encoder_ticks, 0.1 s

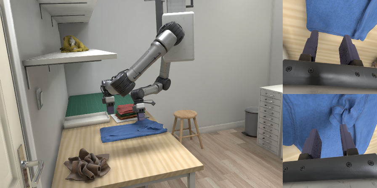R joints 6 18 -56 103 30 -79 37, 258 3 64, -11 32 -94, -30 89 34, 38. L joints 48 23 -80 92 51 -84 87, 451 61 147, 0 0 -100, -33 94 0, 43. Torso joints 531. Base. Camera 120 1513 576, 8 -97 -22, -100 -7 -6
2114,2248,1407,3223,2389,1144,2474,38,2591,2305,1139,3096,2630,1089,3042,43,531,0,0,2048

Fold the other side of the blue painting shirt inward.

2113,2275,1410,3257,2378,1116,2485,38,2595,2288,1141,3065,2632,1096,3028,43,531,0,0,2048
